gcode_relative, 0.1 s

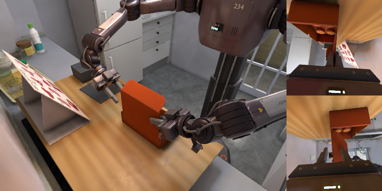R 604 -162 231, -4 88 -48, -100 -4 0, 42. L 600 24 234, 2 -88 -47, 100 2 0, 5. Camera 938 313 711, -54 -55 -64, -71 70 -1

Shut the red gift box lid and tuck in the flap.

T1 G91 G1 X3.7 Y11.1 Z-0.7
T2 G91 G1 X0.0 Y0.3 Z0.0 A0.0 B0.0 C0.0 S0.0
